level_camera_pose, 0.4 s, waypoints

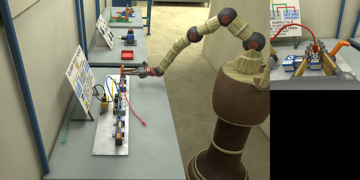R -65 921 1675, -100 8 2, 2 -1 100, 14. Base. Camera 1880, 1 54 84, 100 -3 0
R484730669400508502502499600014 B500500500

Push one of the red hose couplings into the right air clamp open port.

R484734669400508502502499600000
